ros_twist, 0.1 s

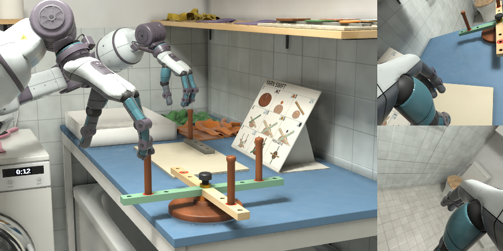R 640 -609 291, 1 0 -100, 87 -49 0, 119, tips 21 -14 152, 30 130 154, 6 130 155. L 731 336 231, 1 0 -100, -87 50 -1, 42, tips 21 -27 153, 33 -89 154, 9 -89 155. Camera 795 -1773 547, -1 98 -19, 100 1 -1

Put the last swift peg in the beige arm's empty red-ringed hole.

right_twist: {linear: {x: 0.000, y: 0.000, z: 0.000}, angular: {x: 0.00, y: 0.00, z: 0.00}}
right_gripper: {position: 0.119}
right_thumb: {thumb_x: 0.000, thumb_y: 0.000, thumb_z: 0.000}
right_index: {index_x: 0.000, index_y: 0.000, index_z: 0.000}
right_middle: {middle_x: 0.000, middle_y: 0.000, middle_z: 0.000}
left_twist: {linear: {x: 0.022, y: 0.231, z: -0.007}, angular: {x: 0.00, y: 0.00, z: 0.00}}
left_gripper: {position: 0.042}
left_thumb: {thumb_x: 0.000, thumb_y: 0.000, thumb_z: 0.000}
left_index: {index_x: 0.000, index_y: 0.000, index_z: 0.000}
left_middle: {middle_x: 0.000, middle_y: 0.000, middle_z: 0.000}
